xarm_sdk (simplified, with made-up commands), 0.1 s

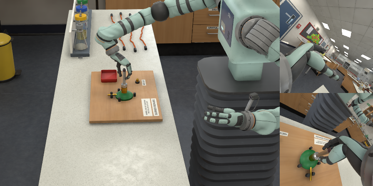R 470 -188 129, 0 -1 -100, -78 63 -1, 23, tips 13 22 105, 20 57 105, 6 57 105. L 234 485 357, 92 -37 11, -32 -90 -30, 81, tips 13 10 103, 18 -89 104, 3 -89 105. Base. Camera 555 1698 1145, -7 -86 -51, -100 8 1
right.set_servo_cartesian([470.3, -188.2, 128.8, -179.4, -0.4, -128.8])
right.set_gripper_position(243)
right.move_thumb(12.9, 21.5, 104.5)
right.move_index(20.4, 57.0, 105.4)
right.move_middle(5.6, 57.5, 105.3)
left.set_servo_cartesian([234.3, 485.3, 356.7, -70.1, -71.2, -130.5])
left.set_gripper_position(850)
left.move_thumb(12.7, 10.3, 103.3)
left.move_index(17.8, -89.0, 104.3)
left.move_middle(3.4, -89.5, 105.3)
base.move(0.0, 0.0, 0.0)

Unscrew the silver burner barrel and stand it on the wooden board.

right.set_servo_cartesian([469.3, -188.9, 129.1, -179.7, 0.0, -155.4])
right.set_gripper_position(246)
right.move_thumb(13.2, 21.0, 104.5)
right.move_index(20.4, 56.5, 105.3)
right.move_middle(5.5, 57.0, 105.3)
left.set_servo_cartesian([234.0, 484.9, 356.8, -70.0, -71.2, -130.5])
base.move(0.0, -0.1, 0.0)
